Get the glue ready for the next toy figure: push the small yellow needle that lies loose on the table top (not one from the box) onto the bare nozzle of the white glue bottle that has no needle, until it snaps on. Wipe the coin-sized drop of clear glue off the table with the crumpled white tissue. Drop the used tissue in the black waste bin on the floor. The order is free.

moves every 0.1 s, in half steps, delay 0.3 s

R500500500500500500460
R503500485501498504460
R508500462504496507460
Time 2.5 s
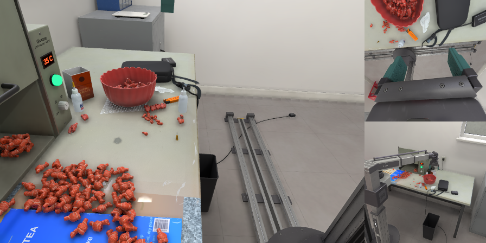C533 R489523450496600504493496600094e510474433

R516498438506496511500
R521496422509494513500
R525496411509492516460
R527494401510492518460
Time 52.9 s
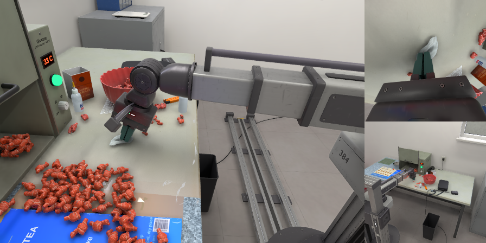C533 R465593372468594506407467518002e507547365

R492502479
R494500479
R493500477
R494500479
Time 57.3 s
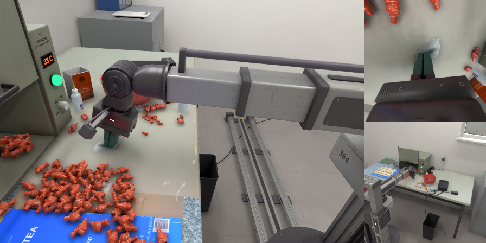C533 R456594366475597504405474518002e494547361

R500500508
R501500516
R501500522
R501500526
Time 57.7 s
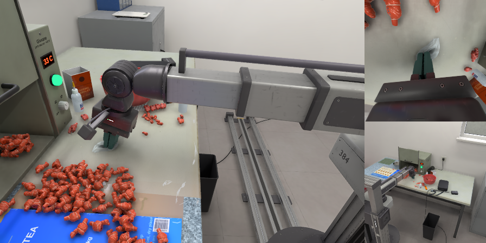C533 R456594366474597504405474518002e494547360

R501500526
R501500522
R497500507
R496500491
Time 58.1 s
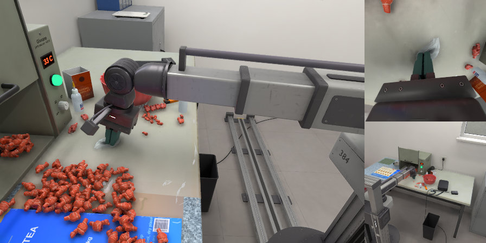C533 R457594370474597503405474518002e494547363

R494500483
R494500479
R491500477
R492500479
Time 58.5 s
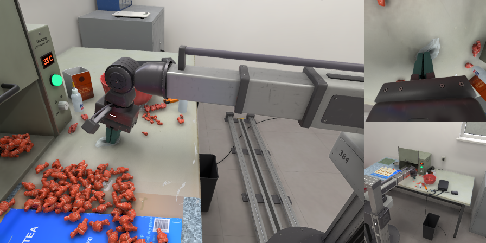C533 R456594371475597504405474518002e493547365

R494500493
R500500510
R500500520
R501500524
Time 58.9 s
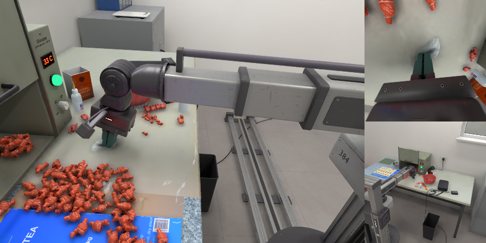C533 R455594367475597504405474518002e492547361

R501500526
R501500522
R498500509
R496500493
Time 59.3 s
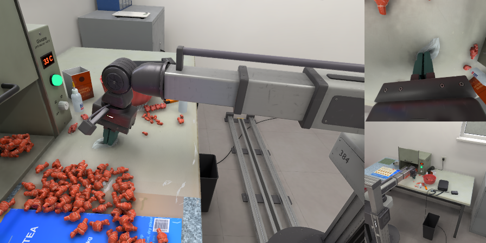C533 R455594370474597503405474518002e492547364

R494500483
R493500477
R491500475
R492500479
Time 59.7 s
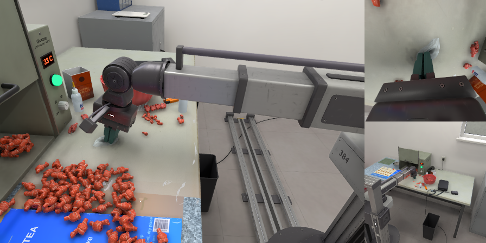C533 R455594371475597504405474518002e492547365

R497500495
R500500510
R500500520
R501500524
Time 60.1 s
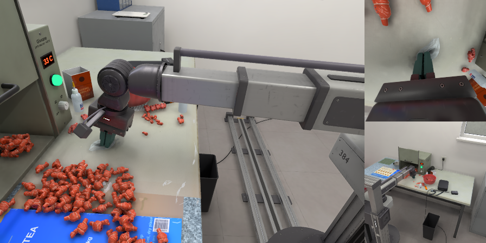C533 R454594367475597504405474518002e491547361

R501500526
R501500526
R495500524
R489500517
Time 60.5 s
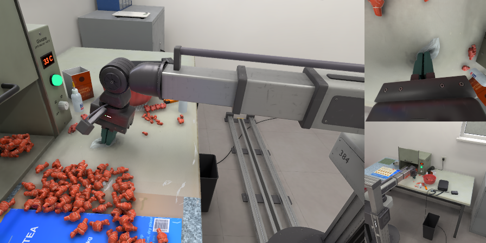C533 R454594370474597503405474518002e491547364

R481500496
R477500476
R483500477
hold
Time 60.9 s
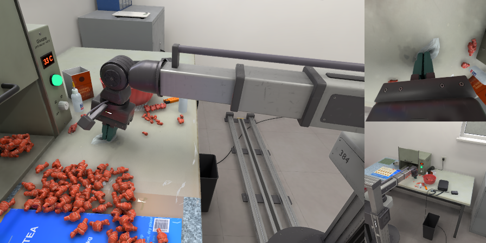C533 R453594374475597503405475519002e490547367

R497500496
hold
hold
hold
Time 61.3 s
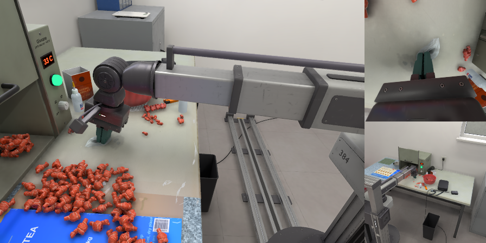C533 R451594371475597504405474518002e487547365

R515500501502498500500
R528500507506498499500
R525500513
R514500520
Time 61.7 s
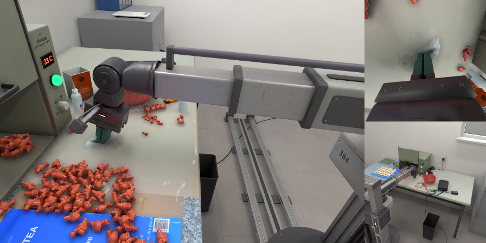C533 R451594371475597504405474518002e487547364

R509500523
R507500523
R507500523
R506500521
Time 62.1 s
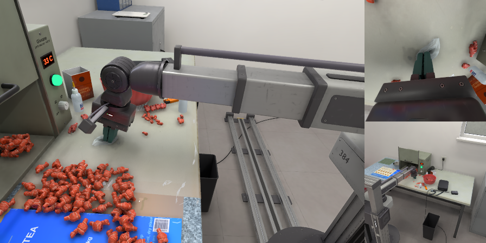C533 R455594373475597506405474517002e491547365

R504500507
R500500492
R498500482
R498500478
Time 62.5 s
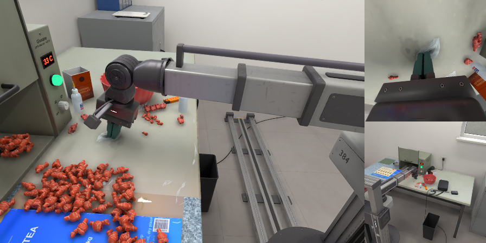C533 R456594377475597506405474517002e492547369

R498500478
R498500480
R501500494
R504500507
